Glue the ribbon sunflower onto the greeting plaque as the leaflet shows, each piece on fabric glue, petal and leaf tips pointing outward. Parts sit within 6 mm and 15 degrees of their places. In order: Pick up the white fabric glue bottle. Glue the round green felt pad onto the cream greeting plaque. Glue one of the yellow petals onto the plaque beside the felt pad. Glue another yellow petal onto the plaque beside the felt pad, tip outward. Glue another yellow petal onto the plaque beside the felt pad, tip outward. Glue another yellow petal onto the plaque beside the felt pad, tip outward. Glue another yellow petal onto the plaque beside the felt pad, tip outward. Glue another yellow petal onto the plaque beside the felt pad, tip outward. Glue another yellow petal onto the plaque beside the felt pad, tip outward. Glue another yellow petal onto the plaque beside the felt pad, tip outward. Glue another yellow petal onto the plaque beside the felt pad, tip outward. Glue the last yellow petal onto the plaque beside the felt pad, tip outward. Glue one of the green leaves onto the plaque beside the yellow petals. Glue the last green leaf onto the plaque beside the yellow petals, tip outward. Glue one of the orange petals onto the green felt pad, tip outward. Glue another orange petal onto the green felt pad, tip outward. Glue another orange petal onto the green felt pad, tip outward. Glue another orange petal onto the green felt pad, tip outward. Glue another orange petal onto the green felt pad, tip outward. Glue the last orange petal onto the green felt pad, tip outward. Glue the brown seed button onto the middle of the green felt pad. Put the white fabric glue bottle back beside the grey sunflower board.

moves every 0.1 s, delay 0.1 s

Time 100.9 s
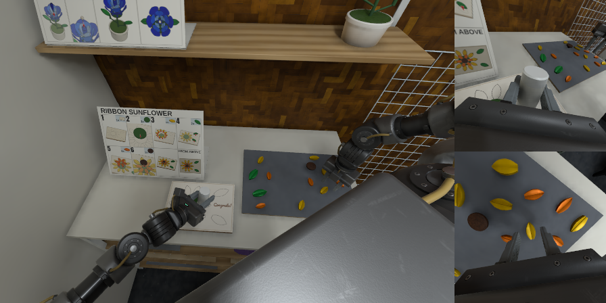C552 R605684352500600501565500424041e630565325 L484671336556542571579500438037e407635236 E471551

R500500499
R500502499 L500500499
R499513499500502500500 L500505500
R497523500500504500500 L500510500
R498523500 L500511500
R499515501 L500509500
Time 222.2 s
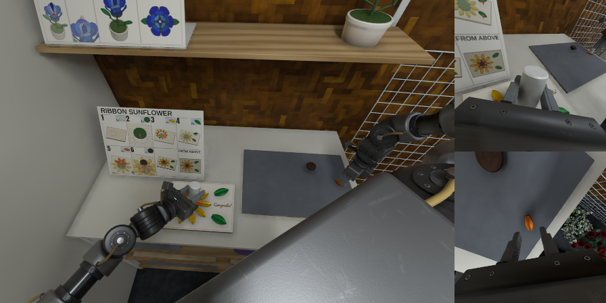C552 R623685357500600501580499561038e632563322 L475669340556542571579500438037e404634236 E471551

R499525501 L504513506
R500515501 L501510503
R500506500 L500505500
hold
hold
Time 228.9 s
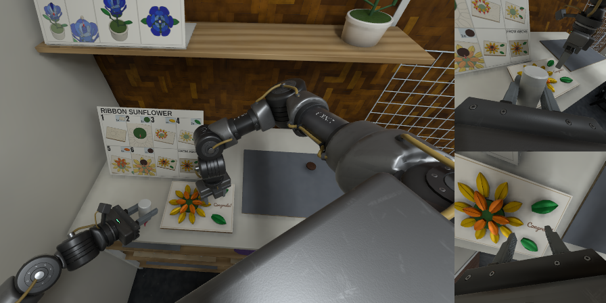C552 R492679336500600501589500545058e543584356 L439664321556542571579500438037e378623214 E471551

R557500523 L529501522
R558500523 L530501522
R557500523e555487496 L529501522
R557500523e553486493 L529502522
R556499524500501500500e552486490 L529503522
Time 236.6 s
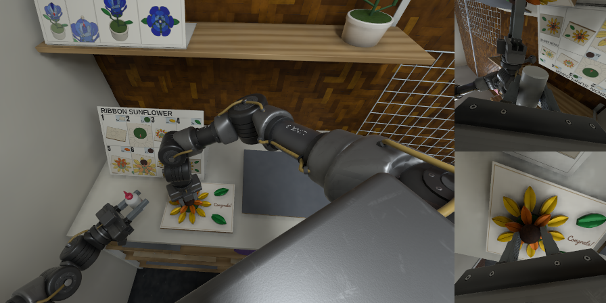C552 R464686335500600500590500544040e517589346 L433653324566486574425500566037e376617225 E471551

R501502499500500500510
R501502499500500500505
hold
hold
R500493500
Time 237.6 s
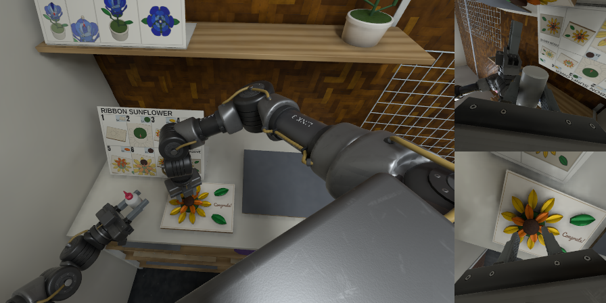C552 R464674336494600505586503551045e520583350 L433653324566486574425500566037e376617225 E471551

R499455508510485512500 L505500503
R500456510510485512500 L512500508
R501456513511485511500 L523500515499500501500
R503457516511485511500 L534500522
R504457517512486511500 L542500527498499502500
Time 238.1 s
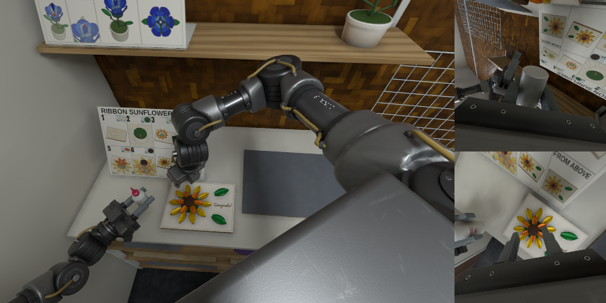C552 R464653341471594517569508572045e533571357 L439653328566487574425500567037e378618228 E471551

R506459519513486510500 L544501528498499502500
R506461519513487509500 L543501529498500502500
R505464517512488508500 L542502530498500502500
R503474512509492506500 L540502532498500502500
R502487507505496503500 L538504533498500502500
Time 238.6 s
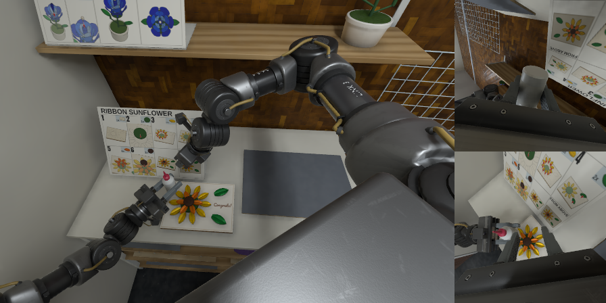C552 R466634349453584527551501586045e549562361 L460654343566491575425500566037e389622242 E471551

L533504531
L525505526498499501500
L516503517
hold
L502499501
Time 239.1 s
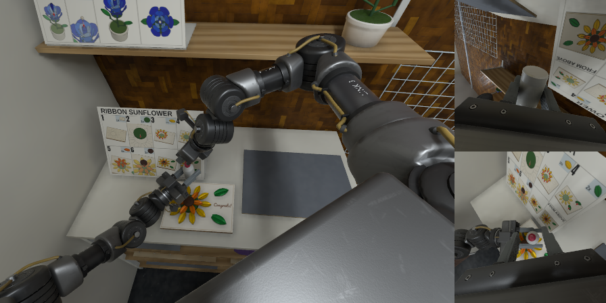C552 R466632350451582528549499587045e552561361 L473655355566494575425500566037e403623253 E471551

hold
hold
R500509500
R500519500e503514500 L500500500
R501525500e503519498
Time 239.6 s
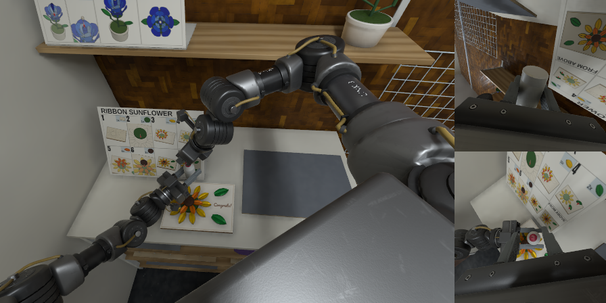C552 R466634350451582528549499587045e553561361 L473655355566494575425500566037e404623254 E471551

R501524500e504519498
R500519500e503516498
R500511500500500501500e504508499
R500505500e502503499
Re502501500
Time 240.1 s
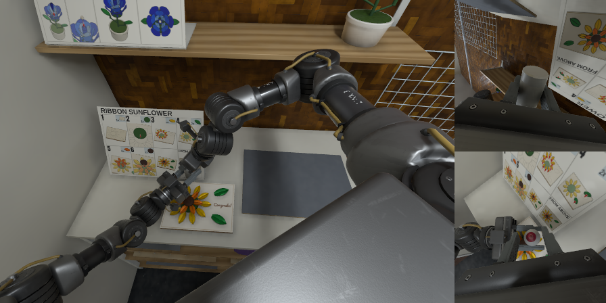C552 R466643350450582528549499587045e554569360 L473655355566494575425500566037e403623254 E471551

hold
R500500499500500500466
hold
hold
R500499500
hold
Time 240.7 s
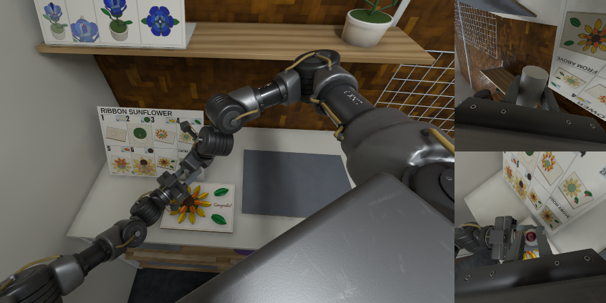C552 R466643350450582528549499587020e554569360 L473655355566494575425500566037e403623254 E471551

hold
hold
hold
L500500500500500500530
hold
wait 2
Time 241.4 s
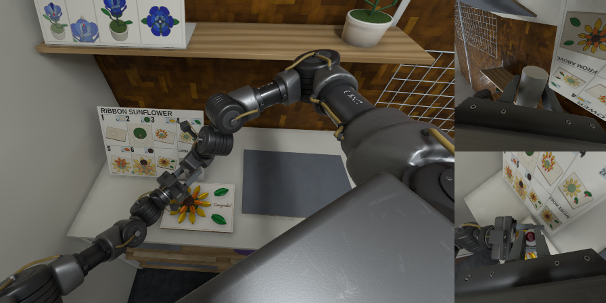C552 R466643350450582528549499587019e554569360 L473655355566494575425500566051e403623254 E471551

hold
hold
L496500495
L489500487
L479499477
L471496467
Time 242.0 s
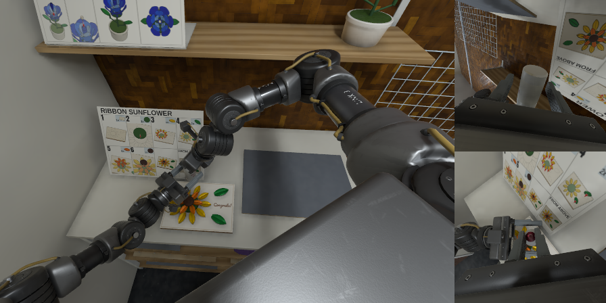C552 R466643350450582528549500587019e554569360 L471655353566494575425500566067e401623252 E471551

R506500497 L467491462
R518500494 L466483461e456484469
R533501491 L469474464
R547502488 L472467467
R556504488 L477466472501501500500
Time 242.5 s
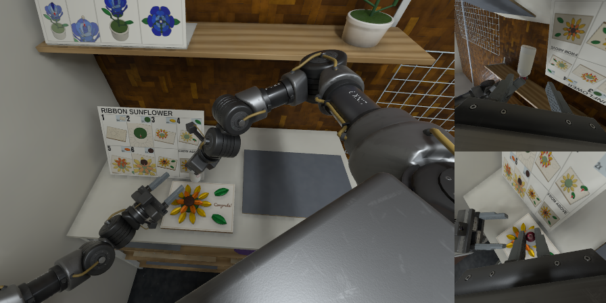C552 R473643348450582528549499587019e560569360 L456649336565494575424501566067e383618238 E471551

R559506491 L482471478
R558510499 L488480486
R556514506 L494491493
R555516514
R553516521e565497466
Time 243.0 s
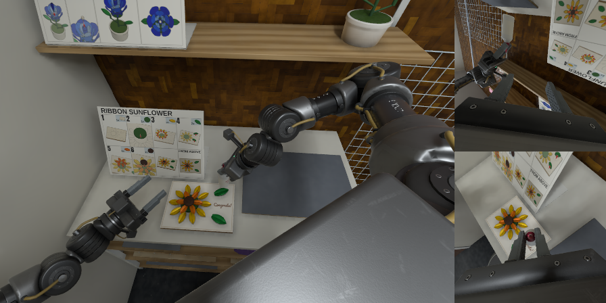C552 R499647346451582528549499587019e591573353 L448638327566494575425500566067e371610229 E471551

R551516526e554491468
R547517530
R545517533
R545517536
R544515537
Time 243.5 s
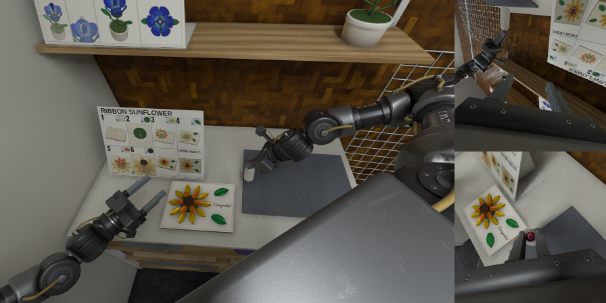C552 R523655359450582528549500587019e616570338 L448638327566493575425500566067e370610229 E471551

R544513537
R545511537
R546508537
R547506535
R549504533
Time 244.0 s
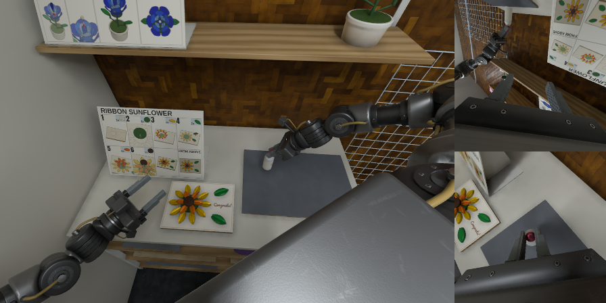C552 R545662376450582528549500587019e623567331 L448638327566493575425500566067e370610229 E471551

R552504529
R553504525
R545509519
R530518511
R513522505
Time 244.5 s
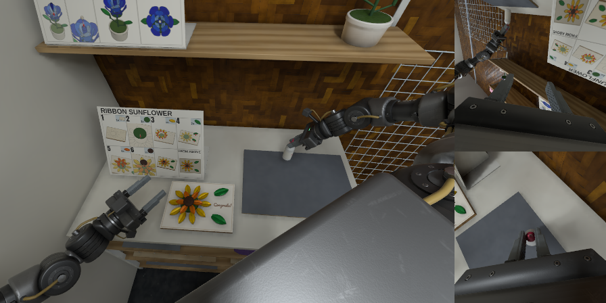C552 R569664390450582528549500587019e627566328 L448638327566493575425500566067e370610229 E471551

R504518502
R501509501
hold
R500500499500500500527
hold
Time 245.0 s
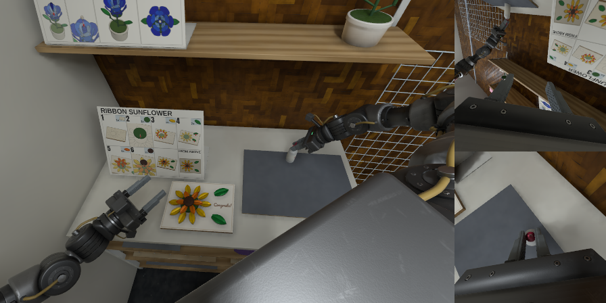C552 R573671391450582528549500587019e625569329 L448638327566493575425500566067e371610229 E471551

hold
hold
hold
hold
hold
hold
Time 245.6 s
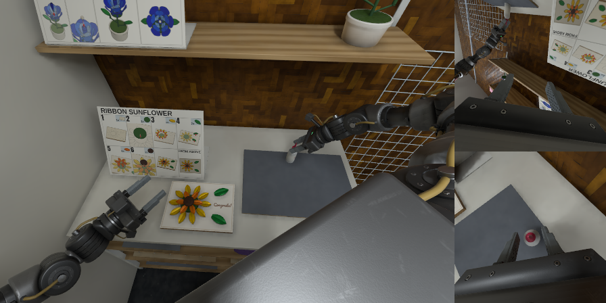C552 R572671391450582528549500587046e625569330 L448638327566493575425500566067e370610229 E471551

R500487500
R500473500
R500455500
R500447499 L500499499
R500450499
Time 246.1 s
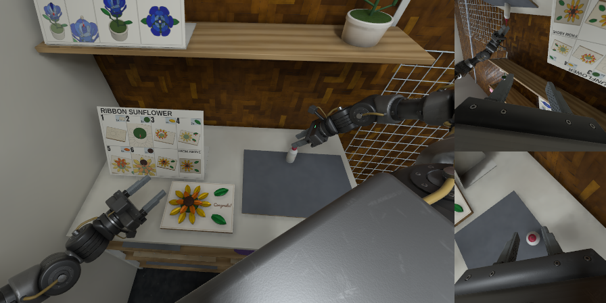C552 R572660391450582528549500587046e628565327 L448638327566493575425500566067e370610229 E471551

R500461500
R499478500500500500500
R499491501
R500499500
hold
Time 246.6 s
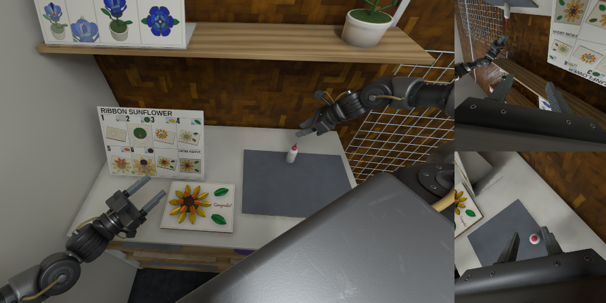C552 R572646391451582529549499587046e632558322 L448638327566493575425500566067e370610229 E471551

hold
hold
hold
hold
hold
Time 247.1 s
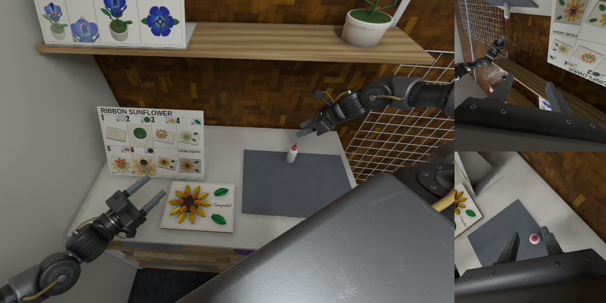C552 R572646391450582528549499587046e632558322 L448638327566493575425500566067e370610229 E471551

hold
hold
hold
hold
hold
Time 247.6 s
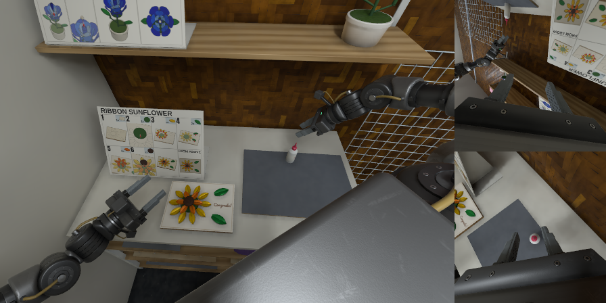C552 R572646391450582528549499587046e632558322 L448638327566493575425500566067e370610229 E471551

done
